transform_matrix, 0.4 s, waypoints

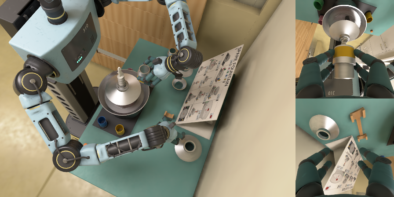R 566 -82 164, 24 50 -83, -91 42 -1, 69, tips 19 -42 131, 19 43 131, -19 42 131, -19 -42 131. L 376 21 351, -67 -16 -73, 24 -97 0, 41, tips 19 27 130, 19 -30 131, -19 -29 131, -19 27 131. Base. Camera 570 -400 1143, -16 38 -91, 91 42 1
right matrix: -0.343 -0.909 0.236 0.566 -0.757 0.416 0.504 -0.082 -0.557 -0.006 -0.830 0.164; gripper: 0.069; thumb: 0.019 -0.042 0.131; index: 0.019 0.043 0.131; middle: -0.019 0.042 0.131; ring: -0.019 -0.042 0.131
left matrix: 0.707 0.236 -0.667 0.376 0.172 -0.972 -0.162 0.021 -0.686 0.000 -0.728 0.351; gripper: 0.041; thumb: 0.019 0.027 0.130; index: 0.019 -0.030 0.131; middle: -0.019 -0.029 0.131; ring: -0.019 0.027 0.131
base: 0.000 0.000 0.000

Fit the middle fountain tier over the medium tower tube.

right matrix: -0.546 -0.710 0.446 0.655 -0.560 0.705 0.436 -0.080 -0.624 -0.012 -0.782 0.112; thumb: 0.019 -0.041 0.131
left matrix: 0.714 0.175 -0.678 0.290 0.127 -0.985 -0.121 0.001 -0.689 0.000 -0.725 0.402; gripper: 0.026; thumb: 0.019 0.006 0.124; index: 0.019 0.004 0.118; middle: -0.019 0.004 0.118; ring: -0.019 -0.004 0.118
